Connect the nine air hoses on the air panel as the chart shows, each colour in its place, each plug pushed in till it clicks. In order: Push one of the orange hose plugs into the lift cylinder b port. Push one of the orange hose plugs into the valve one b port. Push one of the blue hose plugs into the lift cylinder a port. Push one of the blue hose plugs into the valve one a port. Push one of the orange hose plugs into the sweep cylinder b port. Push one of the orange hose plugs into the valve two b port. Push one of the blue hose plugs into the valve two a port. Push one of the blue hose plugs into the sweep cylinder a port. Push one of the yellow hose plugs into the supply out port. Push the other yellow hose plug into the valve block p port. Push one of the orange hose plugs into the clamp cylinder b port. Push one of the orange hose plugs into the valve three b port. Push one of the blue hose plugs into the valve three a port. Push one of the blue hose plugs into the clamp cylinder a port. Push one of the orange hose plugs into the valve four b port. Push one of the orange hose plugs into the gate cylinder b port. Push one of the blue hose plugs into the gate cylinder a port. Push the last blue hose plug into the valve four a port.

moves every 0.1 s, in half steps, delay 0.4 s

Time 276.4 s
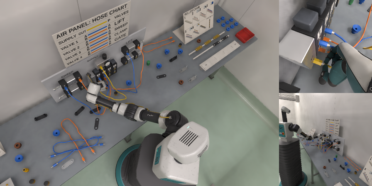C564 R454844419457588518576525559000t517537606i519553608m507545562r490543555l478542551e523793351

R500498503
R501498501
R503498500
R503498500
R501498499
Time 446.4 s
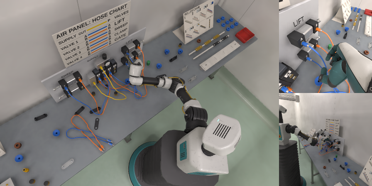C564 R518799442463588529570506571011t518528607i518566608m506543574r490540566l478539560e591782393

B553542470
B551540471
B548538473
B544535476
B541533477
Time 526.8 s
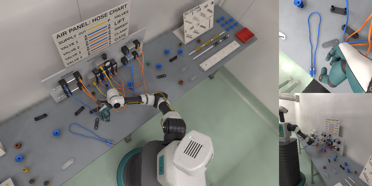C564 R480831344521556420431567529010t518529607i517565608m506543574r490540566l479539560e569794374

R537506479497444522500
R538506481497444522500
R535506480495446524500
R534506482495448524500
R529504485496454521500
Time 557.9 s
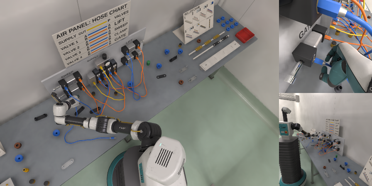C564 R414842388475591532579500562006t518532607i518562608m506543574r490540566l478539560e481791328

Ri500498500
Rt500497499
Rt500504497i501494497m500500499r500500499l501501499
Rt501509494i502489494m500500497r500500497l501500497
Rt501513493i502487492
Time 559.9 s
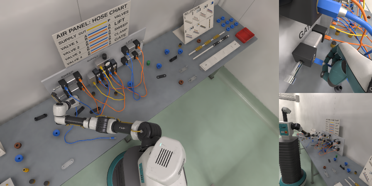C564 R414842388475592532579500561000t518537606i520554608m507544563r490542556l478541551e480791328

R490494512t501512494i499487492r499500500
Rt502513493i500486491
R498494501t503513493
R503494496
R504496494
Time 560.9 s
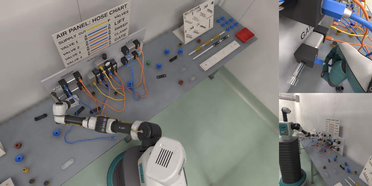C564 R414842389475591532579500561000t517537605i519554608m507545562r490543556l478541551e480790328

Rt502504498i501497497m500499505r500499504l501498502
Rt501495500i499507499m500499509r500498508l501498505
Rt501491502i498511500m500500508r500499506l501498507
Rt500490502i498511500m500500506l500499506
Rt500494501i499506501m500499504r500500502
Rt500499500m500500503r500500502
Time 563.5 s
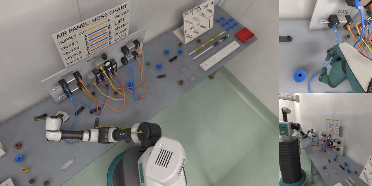C564 R404827334494596474503526597010t518529606i518565608m507544574r490540566l479539560e484798312

R505504412478446493500
R507504413478448493500
R509502417479450495500
R508502424480454497500
R509500435483460497500
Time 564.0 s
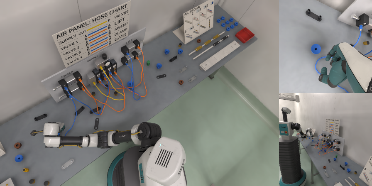C564 R405829313516590459465544583010t518529606i518565608m507544574r490540566l479539560e483798305

R508500453487472497500
R505498475493486499500
hold
hold
hold
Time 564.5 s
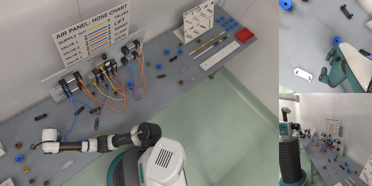C564 R407830298532583455444555562010t518529606i518565608m507544574r490540566l479539560e483798300

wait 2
B497498498
B491493496
B483488492
B477484489
B471480486
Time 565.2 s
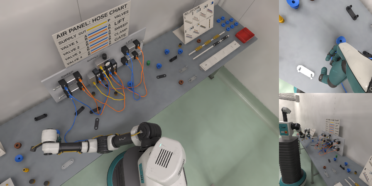C564 R407830297533583454443556560010t518529606i518565608m507544574r490540566l479539560e483798300

B466477484
B461474482
B459472481
B458471481
B458471480
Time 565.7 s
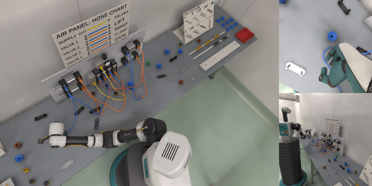C564 R420830314531583453445556562010t518529606i518565608m507544574r490540566l479539560e497798313

B458472480
B460474481
B464476483
R502496496 B469478485
B474482488
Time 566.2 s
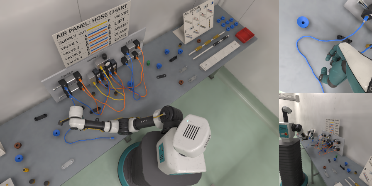C564 R441830338528583451449556566010t518529606i518565608m507544574r490540566l479539560e520798334

B480486491
B487491494
hold
hold
hold
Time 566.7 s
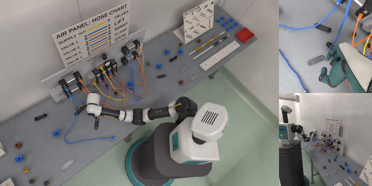C564 R462830358525583450453556568010t518529606i518565608m507544574r490540566l479539560e537798347

hold
hold
hold
hold
hold
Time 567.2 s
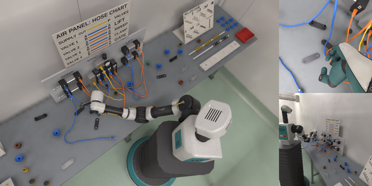C564 R463830358525583450453556569010t518529606i518565608m507544574r490540566l479539560e539798349

hold
R502498489497488502500
R504500482492474503500
R506502475489462506500
R507502472488454507500
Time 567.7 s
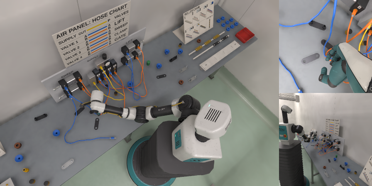C564 R463830359525583450453556569010t518529606i518565608m507544574r490540566l479539560e539798349

R508502467486448508500
R507504462484442509500
R509504461483442510500
R510504460483442510500
R511504462483442510500
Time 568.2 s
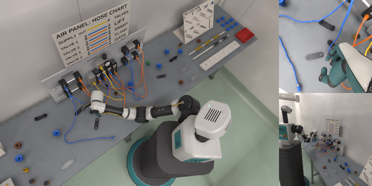C564 R465831354537580452433558546010t518529606i518565608m507544574r490540566l479539560e540798349

R512504459483442510500
R513506460481442512500
R513506460482442513500
R514506462481442514500
R516506461481442514500
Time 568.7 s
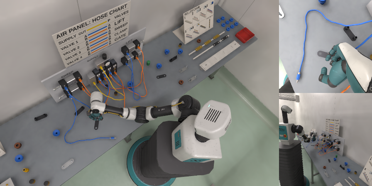C564 R467833345552577463417556500010t518529606i518565608m507544574r490540566l479539560e539798349

R519508461480442513500
R520510463481444514500
R520514463481444514500
R523518463479444516500
R523524463479444516500
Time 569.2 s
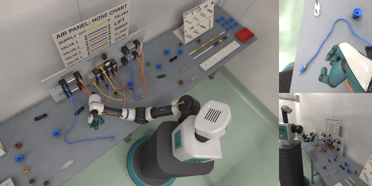C564 R471835337558579478423543453010t518529606i518565608m507544574r490540566l479539560e538797347

R524530465478444517500
R525534466478444517500
R527536470478446517500
R526536475478450517500
R523532480480456517500
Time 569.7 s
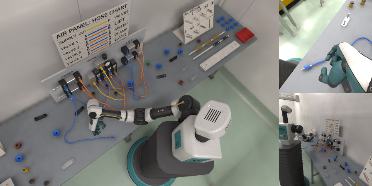C564 R475841329555583491450523416010t518529606i518565608m507544574r490540566l479539560e537796344

R516522488485464514500
R511516492488472511500
R506508495493484508500
hold
hold
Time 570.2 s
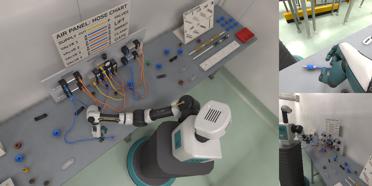C564 R480849324547588496483504402010t518529606i518565608m507544574r490540566l479539560e536794342

R503496498
hold
hold
R512510496500494500500t500501500i500498500
R522524496500488500500t500505499i501495498m500500498r500500498l500501498
R531534495500484500500t500502499i500498499m499500500r500500499l500500499
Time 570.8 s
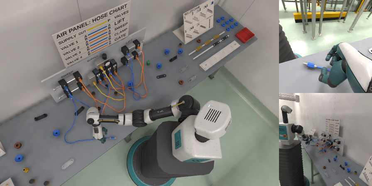C564 R481851324544590496492500400010t518529606i518565608m507544574r490540566l479539560e535794342

R531536495500486500500t500500501i500500501r500500501l500501500
R524534495500490500500t500498501i500502501m500500501r500500501l500500501
R514532499t500499501i500501501
R507526500
R504520499501500502500
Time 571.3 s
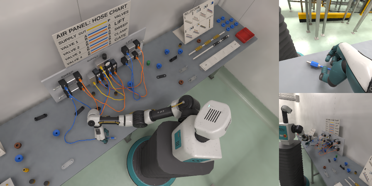C564 R486858323544590500502499400007t518531606i518563608m506544574r490540566l479539559e536795340

hold
hold
hold
Rt499505500i500495500
hold
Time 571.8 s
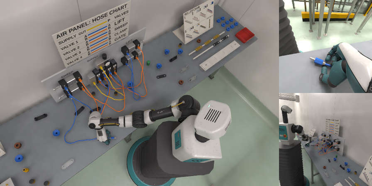C564 R487863323544590501503500400008t518530606i518563608m506544574r490540566l478539560e535793340

Ri500495500
Ri501495500
Ri501495500
Rt500497500i501495500
Rt500497500i499500500
R504500499t500504498i500495497m500500499r500500499l500500499
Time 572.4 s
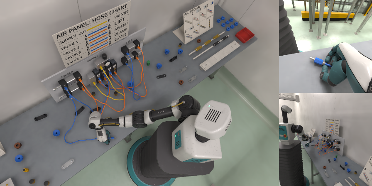C564 R487863323543590501503500400001t518535606i518558608m506544574r490540566l478539560e535793340

Rt501510496i502492495m500500497r500500497l501500497
Rt501514494i502488493
Rt501513494i502489493m500500497r500500497
Ri501488493m500500497r500500497l501500498
Rm500500497l501500498
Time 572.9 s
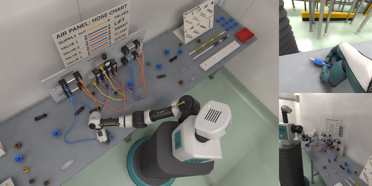C564 R487863323543590501503500400000t518535605i519554607m507544574r490540565l478539559e535794340

Rm500500497r500500497l500500498
Rt501513493m500500497r500500497l500500498
Rm500500497l500500498
Rm500500497r500501497l500501498
Rm500500497l500501498
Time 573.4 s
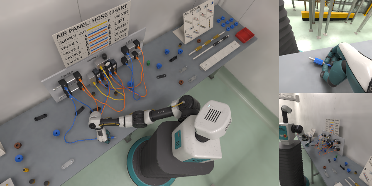C564 R487863324543590501503500400000t518537605i519553607m507544568r490540561l479539555e535794340

hold
R503494498m500501498r500501499l500501499
R503488498
R502476496t501511494i502489494r500502499l500501499
R500464497t501507497i502493497l500501499
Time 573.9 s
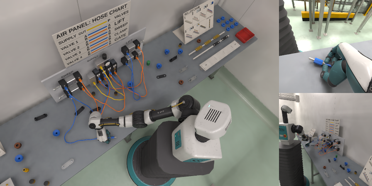C564 R487863324544590501503500400000t518537605i519553607m507544563r490541557l478540552e535794340

R502454499t500506497i501494497
R503450498t500506497r499501499
R503456498
R503474498
hold
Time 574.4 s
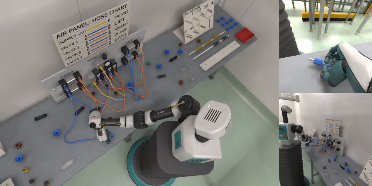C564 R487858324543590501503500400000t518536606i521553608m507545563r490542556l478542551e538797339

hold
hold
R492482476498508497500
R484466452494516492500
R474446425492524486500
R471436417494528479500
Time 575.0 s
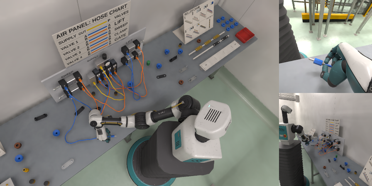C564 R487853323544590501503500400000t518536606i519553608m507545563r490543555l478542550e539798339

R463420413498536474500
R459412418505542469500
R455410433512546466500
R453416447518546464500
R455424466523544463500
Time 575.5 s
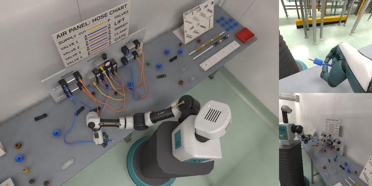C564 R481841307554583488483497401000t518536606i519553608m507545563r490543555l478542550e535792335

R456428478527544465500
R456432488529544469500
R457436492530546470500
R459440498530546473500
R460442503531546475500
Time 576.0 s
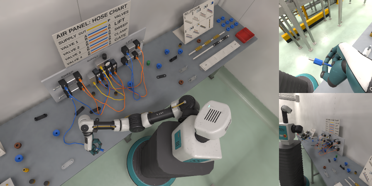C564 R472823296568569478454517413000t518536606i519553608m507545563r490543555l478542550e527780331

R460444507532546476500
R461444511533548478500
R462446516533550481500
R463448517532550483500
R464450522531550485500
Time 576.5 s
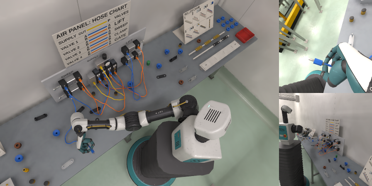C564 R461809295573559466434549443000t517536606i519553608m507545563r490543555l478542550e521767329

R466452525530550487500
R467452529532550489500
R469454533532552493500
R470454537532552496500
R471456541532554499500
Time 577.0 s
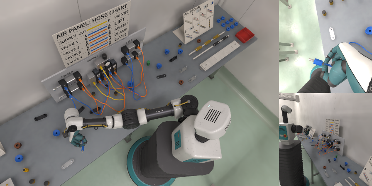C564 R451797299566559453429569488000t517536606i519553608m507545563r490543555l478542550e517754329

R471454544532552499500
R473454548531552502500
R477454552532552506500t501508496i502492496
R478456554534552509500t501507497i502493497
R482458556533550511500t501508496i501492495
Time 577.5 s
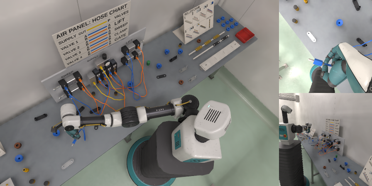C564 R442787308546569444438570535000t517536606i519553608m507545563r490543555l478542550e516744328

R483456558534550512500t501510495i500491494
R487458562535548517500t500509496i500492495
R488456564537546520500t501510495i502491494
R493460565537544520500t501511495i502489494
R499460563538544521500t502512494i503488493
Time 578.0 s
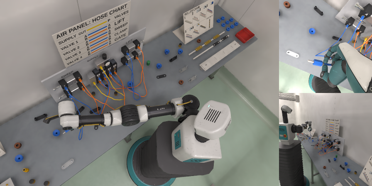C564 R434777323515586452461550577000t517536606i519553608m507545563r490543555l478542550e516739328

R507462562541542522500t501511494i502489493
R513466560542540523500t501510495i502490494
R521468562544536522500t501511494i502489493
R531476562544536522500t502512493i503488492
R545482561544536519500t502514492i503487491
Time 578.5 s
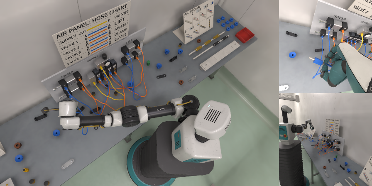C564 R430769339489597477486521597000t517537606i519553609m507545563r490543555l478542550e516743326

R560490560544538519500i503486490
R577500560545540517500
R593512561545540514500
R607524563543540511500i503487491
R614536562539538509500
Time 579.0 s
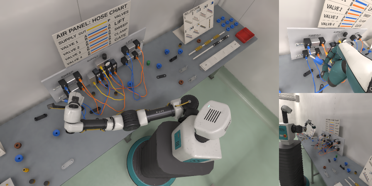C564 R437763357469592522519483597000t518537606i519553608m507545563r490543555l478542550e519759325

R618546562533536508500
R619552559528532507500
R615556561524528505500
R612558564518524504500
R604564570515518506500
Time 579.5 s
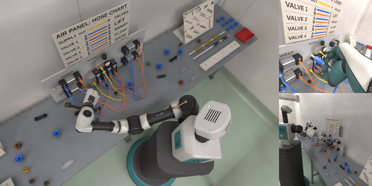C564 R459767372472578557547459578000t518537606i519553608m507545562r490543555l478542550e530784327

R599566576510514510500
R589572586506508511500
R576574593501502514500t502512493i503488492
R560578600493496518500t502514493i503487491
R546580605487490522500
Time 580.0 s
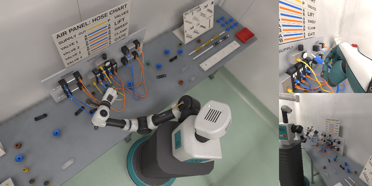C564 R485781389480565573563452561000t517537606i519553608m507545562r490543555l478542550e549805336

R532584606476486525500
R518588604469482528500
R506588598459482528500t502514492
R498586588453484527500
R497584572448490524500
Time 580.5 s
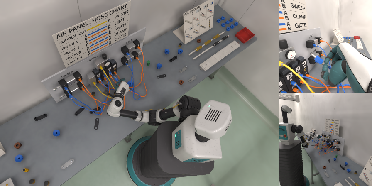C564 R500803415467566568568467565000t517538606i519553608m507545562r490543555l478542550e569816358

R496574555448494521500
R497546530462498513500
R498516511
hold
Rt501510495i502490494
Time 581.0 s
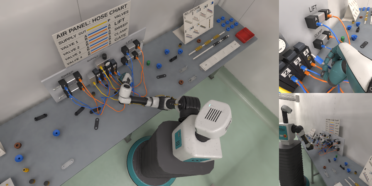C564 R500822433447575540564505577000t517538606i519553608m507545562r490543555l478542550e585811385

Rt501506497i502493496
hold
R502510506488502501500
R500532517468506507500
R501544524453510510500
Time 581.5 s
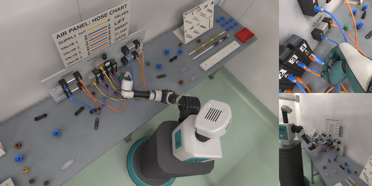C564 R499827436443577530563517576000t518537606i520553609m507545562r490543555l478542550e586808389

R502540523450512510500t500508496i499492495
R499528518456512508500t500510495i499490494
R493518518464512505500t501511494i500489492
R491510514477508502500t501512493i501488491
R494502509488504501500t501514492i501487490
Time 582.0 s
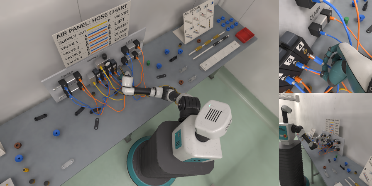C564 R499834439440579514565538566000t518537606i521553609m507545562r490543555l478542550e589801399

Rt501512493i501488492
Rt501508496i501492495
Rt501507497i501493496
hold
hold
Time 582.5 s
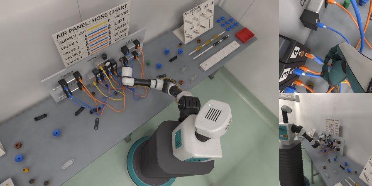C564 R498837442439579504568550554000t518537606i519553608m507545562r490543555l478542550e587796405

R493502500
R487506502
R482508503
R484506505
R485506504
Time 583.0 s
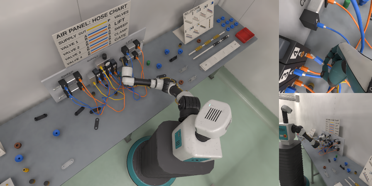C564 R498837442439579504568550554000t518537606i519553609m507545562r490543555l478542550e587796404

R488504504
R491500504
R493496508
hold
hold
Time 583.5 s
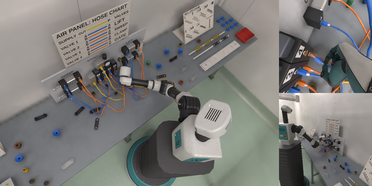C564 R494840444439579503568550554000t517537606i519553609m507545562r490543555l478542550e582798401

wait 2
R502494499
R500494500
R498494504
R496494505
R495494506
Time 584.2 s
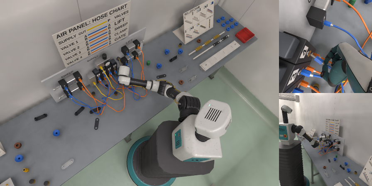C564 R493840445439579503568550554000t517537606i519553609m507545562r490543555l478542550e580798400

R496496505
hold
R500496500i501492495
Rt501509495i502491494
Rt501508496i502492495
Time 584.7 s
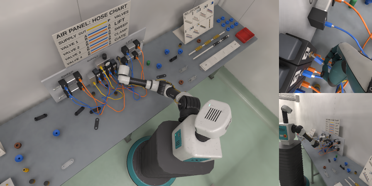C564 R492839446439579503568550554000t517537606i519553609m507545562r490543555l478542550e579798400

Rt501507497i502493496
R502494503t501509495i502491494
R506490508t501511494i501489493
R511488512t501512494i501488492
R515486514t502513493i502487491
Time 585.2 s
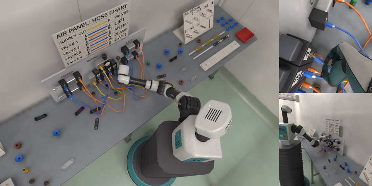C564 R492839447439579503568550554000t517537606i520553609m507545562r490543555l478542550e579798400

R511486514t502514492i503486491
R504490512i503486490
R497494510
R494496509
R493494510
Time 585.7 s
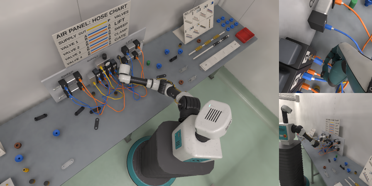C564 R494838448439579503568550554000t517537607i519553609m507545562r490543555l478542550e581796403

R491494514
R491496514
R491496514
Rt502515491
hold
